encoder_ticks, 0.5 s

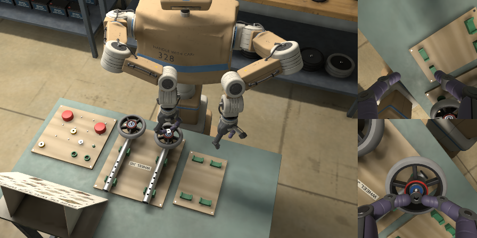R joints 109 -9 -108 89 -70 18 61, 345 -12 105, 0 0 -100, -60 80 0, 15, tips 0 -18 130, 0 14 131. L joints 124 24 -119 103 -69 25 -53, 399 219 171, 0 0 -100, 79 -62 0, 57, tips 0 37 146, 0 -36 147. Torso joints 505. Base. Camera 1173 145 1344, -59 -8 -81, -15 99 1
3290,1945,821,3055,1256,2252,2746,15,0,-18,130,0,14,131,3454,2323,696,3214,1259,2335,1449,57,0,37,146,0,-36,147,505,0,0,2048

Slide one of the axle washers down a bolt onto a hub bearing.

3267,1941,807,3051,1266,2232,2743,0,0,-14,128,0,8,128,3454,2323,696,3215,1259,2335,1449,57,0,37,146,0,-37,147,505,0,0,2048
